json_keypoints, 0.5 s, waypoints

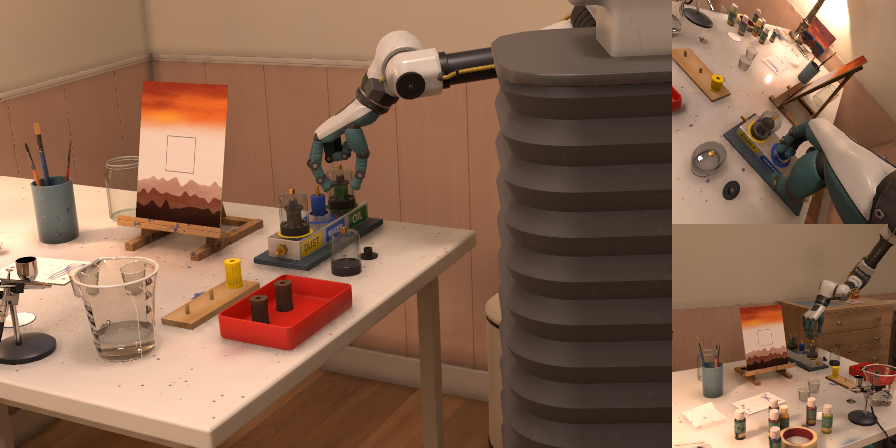R 379 -420 847, 0 0 -100, 98 -18 0, 31, tips 15 24 124, 24 69 125, 6 70 125, -10 41 64, -22 39 58. Base. Camera 205 1306 1338, 10 -95 -31, -99 -9 -6
{"arm": {"points": [379.2, -419.5, 967.1, 354.1, -415.4, 847.2, 403.8, -424.6, 847.1], "thumb": [14.6, 23.9, 124.0], "index": [23.5, 69.2, 125.3], "middle": [6.4, 69.6, 125.4], "ring": [-10.3, 40.8, 64.1], "little": [-21.9, 39.3, 58.5]}, "base": [0.0, 0.0, 0.000]}

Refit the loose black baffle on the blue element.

{"arm": {"points": [339.5, -386.3, 909.7, 314.0, -380.0, 789.9, 363.0, -393.4, 789.6], "thumb": [14.3, 23.4, 124.1], "index": [24.1, 69.7, 125.4], "middle": [6.5, 70.0, 125.4], "ring": [-10.3, 39.8, 66.1], "little": [-20.9, 39.3, 59.4]}, "base": [0.0, -0.1, 0.000]}
